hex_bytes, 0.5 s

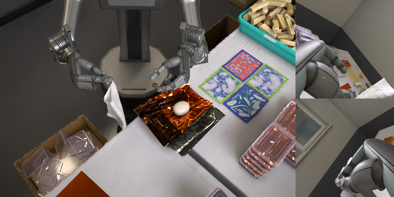R -121 679 518, 96 10 -25, -25 -2 -97, 0, tips 14 50 148, 22 61 150, 8 54 74, -12 51 67, -26 49 60. L 52 723 540, -86 26 -44, -46 0 89, 24, tips 18 -27 148, 18 -85 149, 8 -52 89, -12 -48 78, -26 -46 71. Camera 1842, 2 84 55, 100 -2 0

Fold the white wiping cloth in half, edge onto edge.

800800800800800800FFF800800800800800800800800800800800800800800800800800800800800800CAC800800800800800800800800800800800800800800800
